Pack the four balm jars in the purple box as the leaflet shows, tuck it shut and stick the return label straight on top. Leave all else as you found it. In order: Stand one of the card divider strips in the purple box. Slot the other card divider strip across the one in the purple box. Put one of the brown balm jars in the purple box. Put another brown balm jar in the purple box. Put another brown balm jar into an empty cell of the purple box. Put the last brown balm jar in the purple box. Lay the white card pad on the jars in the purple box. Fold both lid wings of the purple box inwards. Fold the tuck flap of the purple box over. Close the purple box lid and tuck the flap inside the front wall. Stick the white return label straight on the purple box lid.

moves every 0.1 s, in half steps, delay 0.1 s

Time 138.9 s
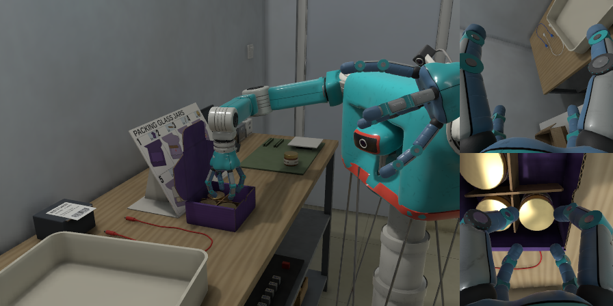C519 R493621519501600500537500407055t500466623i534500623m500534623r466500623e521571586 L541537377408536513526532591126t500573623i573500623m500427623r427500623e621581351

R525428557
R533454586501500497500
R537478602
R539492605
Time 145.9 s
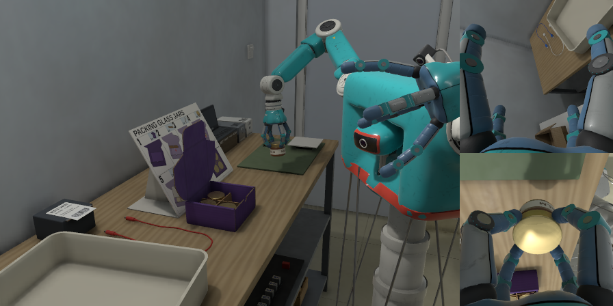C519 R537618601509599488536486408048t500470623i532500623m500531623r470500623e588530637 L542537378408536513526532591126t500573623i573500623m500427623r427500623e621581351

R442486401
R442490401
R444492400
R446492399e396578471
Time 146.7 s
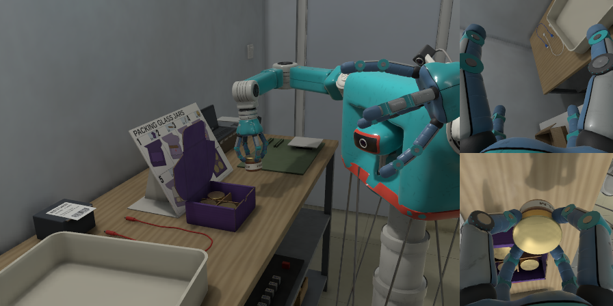C519 R512616557507599491537489408048t500470623i532500623m500531623r470500623e544562625 L542537378408536513526532591126t500573623i573500623m500427623r427500623e621581351

R450500400509500507500
R453502407510500509500
R461502425510500509500
R472502445507500506500
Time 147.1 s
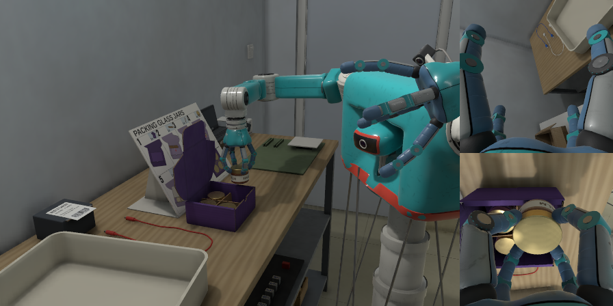C519 R501617538502600499537498407048t500470623i532500623m500531623r470500623e528567605 L542537377408536513526532591126t500573623i573500623m500427623r427500623e621581351

R487500471
R499498492501500502500
hold
Ri482500495m501482494r517500494
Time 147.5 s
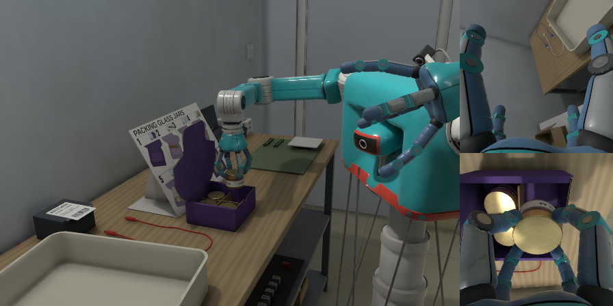C519 R499617534501600501537500407048t500470623i532500623m500531623r470500623e526567600 L542537378408536513526532591126t500573623i573500623m500427623r427500623e621581351

R503500501498500501500m501482494
R509516505m501482494
R517534508m501482494
R516542506m501482494
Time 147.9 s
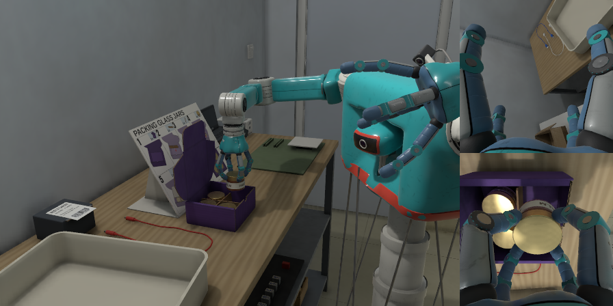C519 R501622535500600500537500407048t500470623i532500623m500531623r470500623e527569602 L542537378408536513526532591126t500573623i573500623m500427623r427500623e621581351

R506544504m502482494
R500542500m502482494
R497538497m502482494
R494534496m502482494
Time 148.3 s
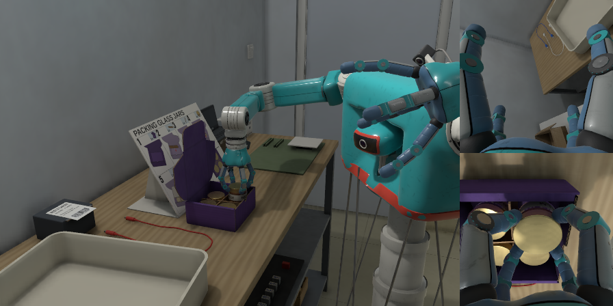C519 R501632535500600500537500407048t500470623i532500623m500531623r470500623e528574602 L542537378408536513526532591126t500573623i573500623m500427623r427500623e621581351

R491530495m502482494
R494524496m502482494
R497518499m502482494
R500508500m502482494
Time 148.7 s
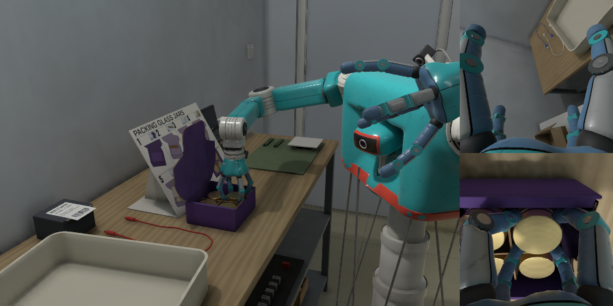C519 R500638534501600500537499407048t500470623i532500623m500531623r470500623e528578600 L542537378408536513526532591126t500573623i573500623m500427623r427500623e621581351

Rm502482494
Rm502482494
Rm502482494
R501498502t500509497i486500496m502486496r513500496
Rt500503499i495500499m501495499r504500499
Rt500499500i501500500m500501500r499500500
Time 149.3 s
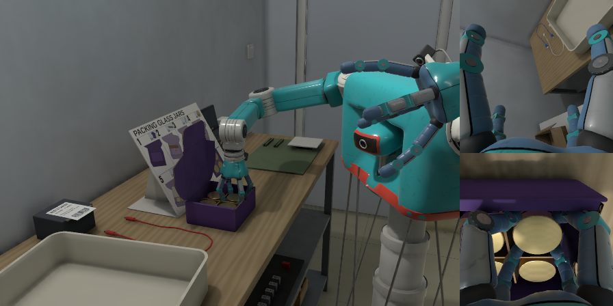C519 R500638534500600500537499407049t500469623i532500623m500532623r470500623e528578600 L542537378408536513526532591126t500573623i573500623m500427623r427500623e621581351

Rt500498500i502500500m500502500r498500500
Rt500498500i503500500m500502500r498500500
Rt500498500r498500500
hold
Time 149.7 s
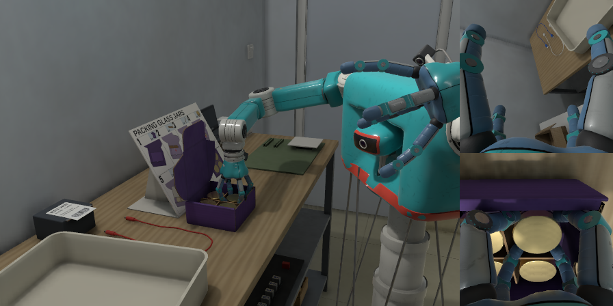C519 R499638534500600500537500407055t500466623i534500624m500534624r468500623e528578600 L542537378408536513526532591126t500573623i573500623m500427623r427500623e621581351

hold
Rr498500500
Ri503500500
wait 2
R503474501i503500500
R503450501501500502500
R502436499
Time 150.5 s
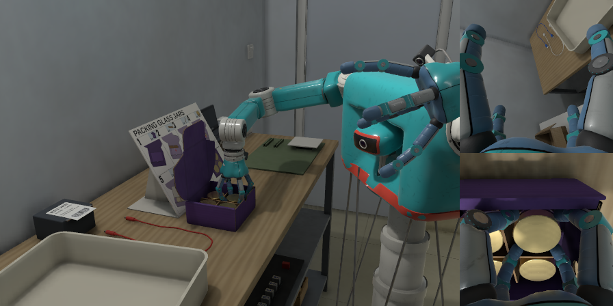C519 R499635534500600500537500407055t500466623i536500623m500534624r466500623e527575601 L541537378408536513526532591126t500573623i573500623m500427623r427500623e621581351

R503432503i499500500
R512422519504504498500i498500500
R523416538505510496500e510448528
R534428564507516495500e525450548
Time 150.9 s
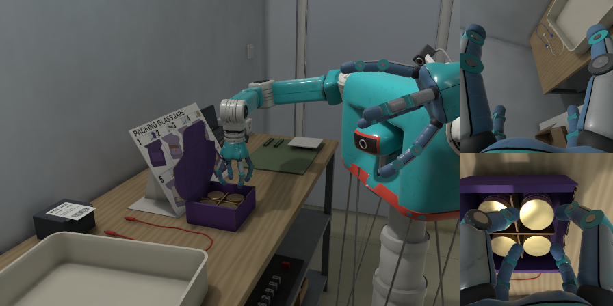C519 R501619537500600502535502406055t500466623i535500623m500534624r466500623e528566604 L541537377408536513526532591126t500573623i573500623m500427623r427500623e621581351

R541448585510520493500e539460566
R545468598510520493500e550466570
R544480603509520496500
R544488603509522496500
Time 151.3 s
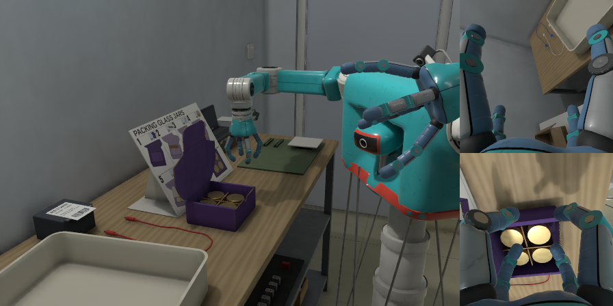C519 R510609556505600508521507402055t500466623i535500623m500534624r466500623e539558620 L541537378408536513526532591126t500573623i573500623m500427623r427500623e621581351

R545496605509522496500
R543504604507520497500
R543508604506520499500
R544510603506520499500
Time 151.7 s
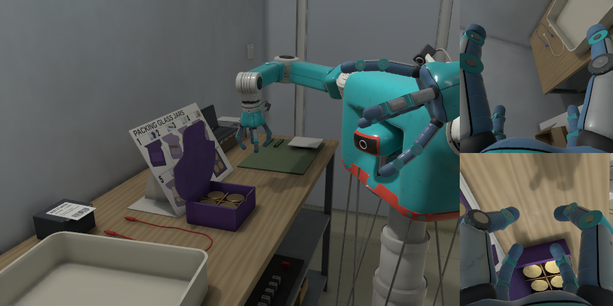C519 R520609579508599513505512401055t500466623i535500623m500534624r466500623e558550634 L542537378408536513526532591126t500573623i573500623m500427623r427500623e621581351

R544512603506520499500
R544514603505520502500
R544516603503518503500
R547516604503518503500
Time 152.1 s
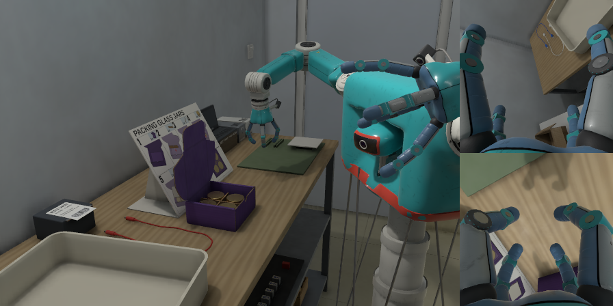C519 R530613602510598515490516402055t500466623i535500623m500534624r466500623e580538639 L542537378408536513526532591126t500573623i573500623m500427623r427500623e621581351

R547516604503516503500
R548518601502516504500
R550518600499516503500
R552516600499514503500
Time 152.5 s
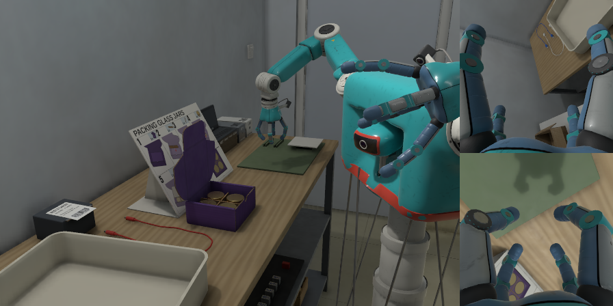C519 R541617624510598515477517404055t500466623i535500623m500534624r466500623e595525635 L542537378408536513526532591126t500573623i573500623m500427623r427500623e621581351

R553516601500514504500
R554514601498512505500
R557512597498510505500e530488494
R559512596496510506500
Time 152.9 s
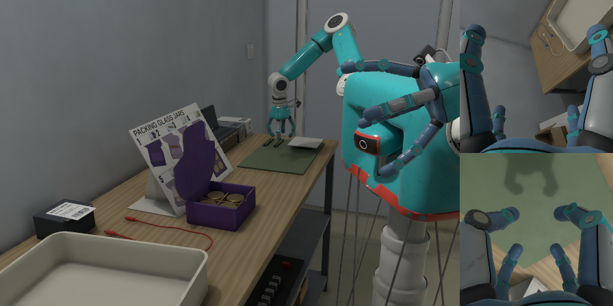C519 R552621646508599512467514407055t500466623i535500623m500534624r466500623e603520632 L542537378408536513526532591126t500573623i573500623m500427623r427500623e621581351

R561510596493510505500
R565506594493506505500
R568502591493504505500
R572498586493504505500
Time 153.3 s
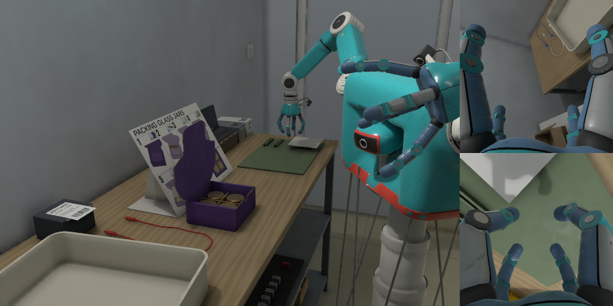C519 R566623667504600507460508409055t500466623i535500623m500534624r466500623e608521632 L542537378408536513526532591126t500573623i573500623m500427623r427500623e621581351

R569494579492502506500
R557492562493500505500
R543492544495498504500
R525494522
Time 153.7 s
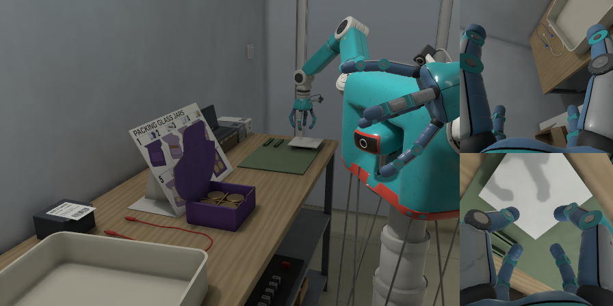C519 R580622682500600501459501409055t500466623i535500623m500534624r466500623e612525634 L542537378408536513526532591126t500573623i573500623m500427623r427500623e621581351

hold
R500498500
hold
Rt500491500i512500500m500510500r489500500
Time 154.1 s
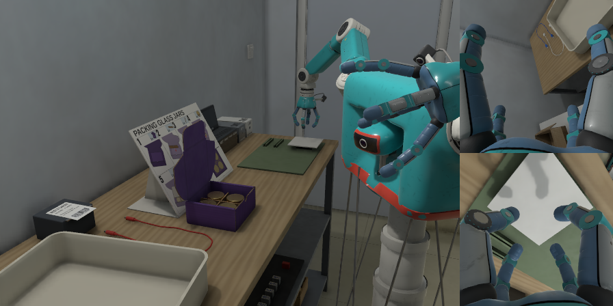C519 R582622684500600500459500409055t500466623i535500623m500534624r466500623e612525634 L542537378408536513526532591126t500573623i573500623m500427623r427500623e621581351

Rt500475500i520500501m500520501r480500501
Rt500478500i520500500m500520500r480500500
Rt500474496i520500498m500520498r480500498
Rt500473492i516500497m500520496r484500498
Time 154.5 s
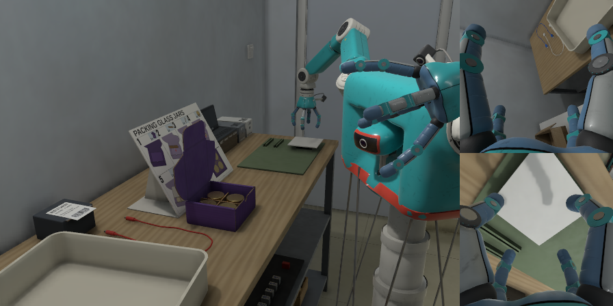C519 R582622684500600500459500409100t500441623i555500624m500554624r446500624e612525634 L542537378408536513526532591126t500573623i573500623m500427623r427500623e621581351

Rt500477492i513500498m500520495r488500498
Rt500484494i509500499m500519494r491500499
Rt500489495i507500499m500518492r493500499
Rt500492496i507500499m500515493r494500499
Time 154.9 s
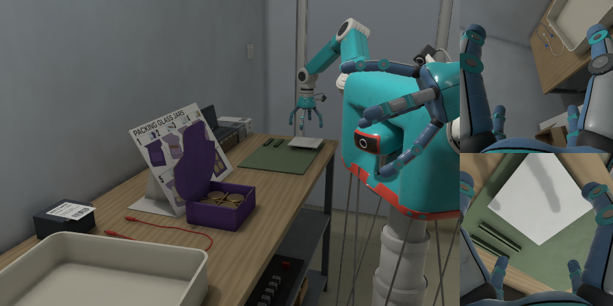C519 R582622684500600500459500409126t500417615i569500622m500577618r432500622e612525634 L542537378408536513526532591126t500573623i573500623m500427623r427500623e621581351

Rt500492496i507500498m500511494r494500499
Rt500492496i506500498m500508496r494500499
Rt500493495i506500498m500506497r495500499
Rt500493494i505500499m500506497r495500499
